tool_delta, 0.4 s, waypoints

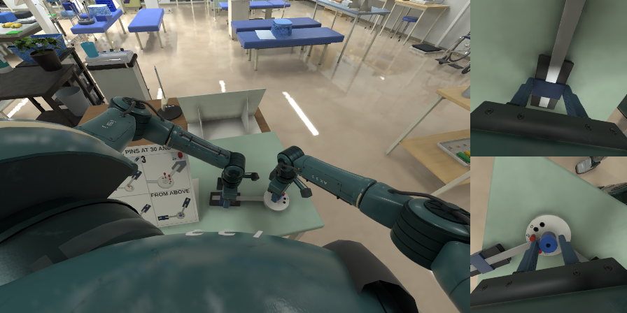R 160 596 332, 0 100 0, -65 0 -76, 40. L -34 627 337, -16 99 0, -1 0 -100, 57. Base. Head 31 49. Camera 647, 0 75 66, 100 0 0

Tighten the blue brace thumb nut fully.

R500500500500500500483 L500500500500500500491 B500500500 E500499
